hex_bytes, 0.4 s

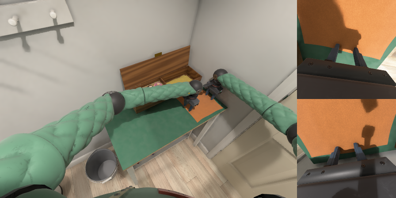R 473 797 683, 0 100 0, -50 0 87, 44. L 283 797 578, 0 100 0, 50 0 -87, 44. Base. Head 2 50. Camera 812, 0 77 64, 100 0 0

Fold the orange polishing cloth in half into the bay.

8027FC82380080080098F7FB801824800800800991800800800800800
